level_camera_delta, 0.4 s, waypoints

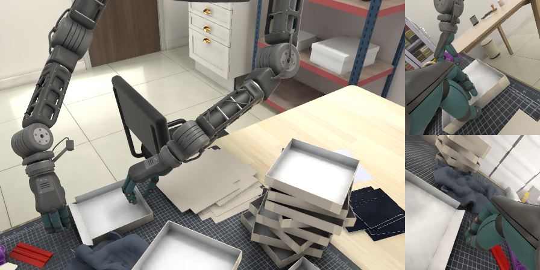R -343 682 569, 5 99 -10, 45 -11 -89, 0, tips 14 39 124, 21 48 125, 4 49 125, -12 51 122. L -171 684 678, -22 97 -7, 92 23 31, 21, tips 15 -29 124, 21 -65 126, 4 -65 125, -12 -65 122. Base. Camera 714, 0 58 81, 100 0 0

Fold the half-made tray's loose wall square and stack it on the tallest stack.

R500514500500500501501t501504499i500501500m500500500r500500500 L500510500499499500499t500500500i500500500m500500500r500500500 B500500501
